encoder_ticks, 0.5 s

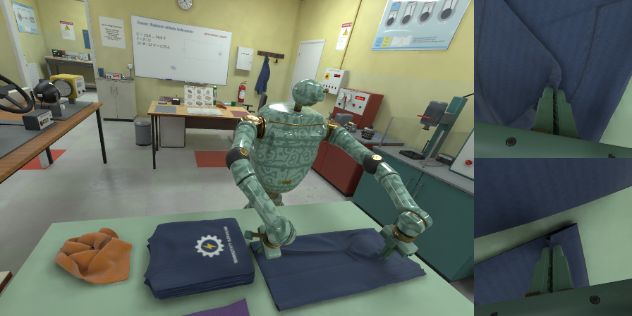R joints 93 31 -115 58 -101 106 80, 509 -290 816, -45 1 -89, -89 2 45, 2. L joints 90 10 -110 29 -102 94 79, 630 211 821, -12 0 -99, 99 -2 -12, 3. Torso joints 290. Base. Camera 1032 -621 1459, -86 30 -41, 28 95 13
3106,2402,740,2712,902,3253,2964,2,3075,2166,802,2383,889,3118,2942,3,290,0,0,2048

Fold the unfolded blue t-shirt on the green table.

3094,2387,739,2679,904,3251,2949,2,3061,2184,824,2418,875,3045,2994,3,291,0,0,2048
